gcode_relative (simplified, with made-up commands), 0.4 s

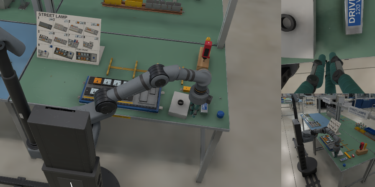R 306 -589 61, 0 -1 -100, 60 -80 1, 11. Base. Camera -784 -386 1453, 65 6 -76, 13 -99 3

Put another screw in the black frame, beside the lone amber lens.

G91 G1 X12.5 Y49.1 Z30.5 A-5.2 B2.9 C24.7 S7.4
